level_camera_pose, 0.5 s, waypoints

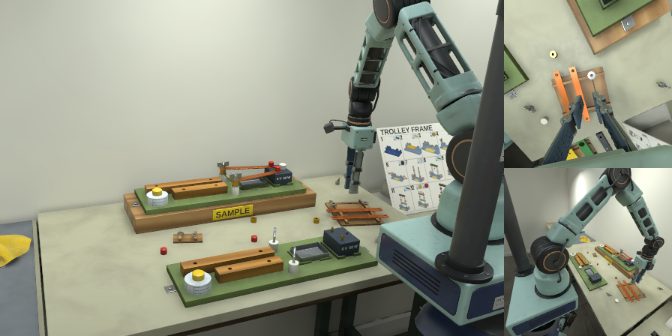R 315 540 1347, 1 100 0, -18 1 98, 24. Base. Camera 627, 1 35 94, 100 -4 0
R579635587501600500482501598024 B500500500

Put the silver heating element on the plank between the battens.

R580640592500600500484500599024
